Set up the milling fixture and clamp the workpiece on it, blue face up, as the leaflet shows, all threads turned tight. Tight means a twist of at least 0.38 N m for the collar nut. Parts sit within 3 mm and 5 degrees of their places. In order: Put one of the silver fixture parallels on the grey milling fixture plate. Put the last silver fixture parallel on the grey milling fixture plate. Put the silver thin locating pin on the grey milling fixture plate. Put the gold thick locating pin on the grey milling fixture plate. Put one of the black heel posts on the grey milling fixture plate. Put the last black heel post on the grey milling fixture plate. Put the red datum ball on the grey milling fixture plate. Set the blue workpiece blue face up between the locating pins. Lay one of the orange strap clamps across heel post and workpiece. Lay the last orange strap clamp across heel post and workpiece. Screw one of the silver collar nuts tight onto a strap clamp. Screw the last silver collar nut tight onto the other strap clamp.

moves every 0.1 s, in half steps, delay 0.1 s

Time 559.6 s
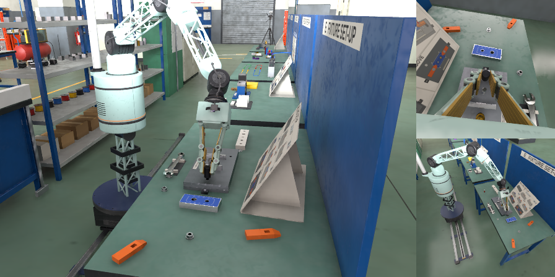C520 R499625524488578438402500520023e459480647

R500508500
R500506500
R500506500
hold
hold
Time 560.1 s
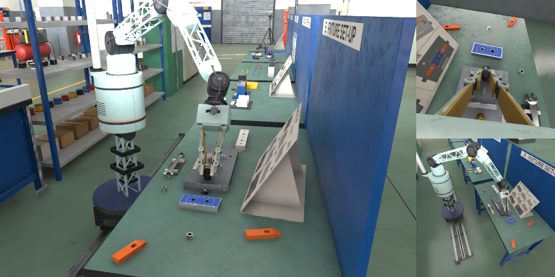C520 R499627524488577438402500520023e459481647

hold
R500502500500500500510
R500502500500500500509
hold
R500502500
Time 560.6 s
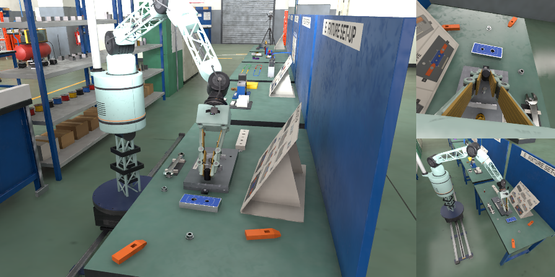C520 R499627524488578438402500520030e459481647

hold
hold
R499490503
R502476506
R503458508
R502444511
